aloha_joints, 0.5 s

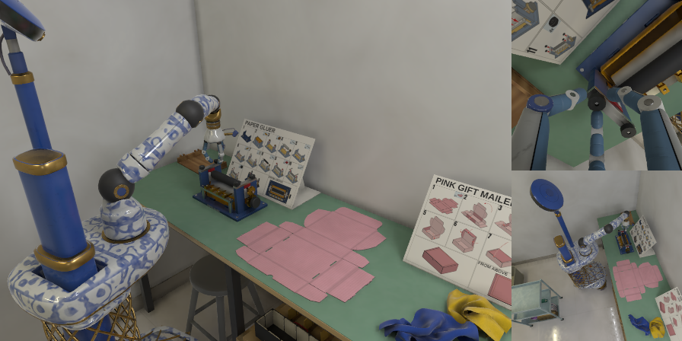R joints 26 57 57 72 -46 75 -154, 625 36 152, -1 0 -100, -100 -6 1, 31, tips 0 -24 146, 20 12 146, -20 12 146. Torso joints 516. Base. Camera -745 -1068 915, 75 50 -43, 53 -85 -6
[0.448, 0.991, 0.992, 1.250, -0.808, 1.311, -2.684, 0.22, 0.000, -0.024, 0.146, 0.020, 0.012, 0.146, -0.020, 0.012, 0.146, 0.516, 0.000, 0.000, 0.000]

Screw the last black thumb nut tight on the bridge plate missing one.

[0.420, 0.962, 0.924, 1.246, -0.747, 1.284, -2.362, 0.14, 0.000, -0.018, 0.146, 0.014, 0.008, 0.146, -0.016, 0.009, 0.146, 0.516, 0.000, 0.000, 0.000]
